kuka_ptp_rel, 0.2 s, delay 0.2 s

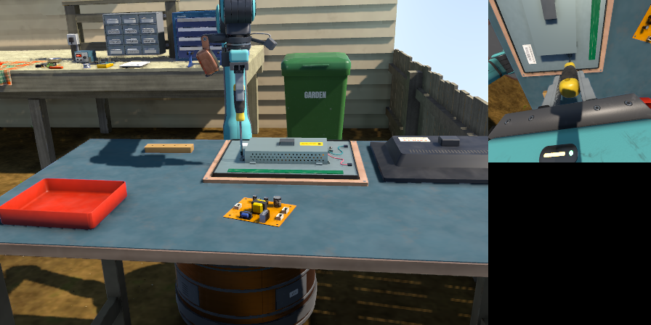R joints -10 -15 104 -1 91 92, 490 72 1053, -1 -1 -100, 99 14 -1, 31. Base. Camera 1706 240 1296, -93 -12 -33, -12 99 -4

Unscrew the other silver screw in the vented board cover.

PTP_REL {A1 0.09, A2 -0.08, A3 0.07, A4 0.02, A5 -0.02, A6 -22.84}
GRIP(0.0)
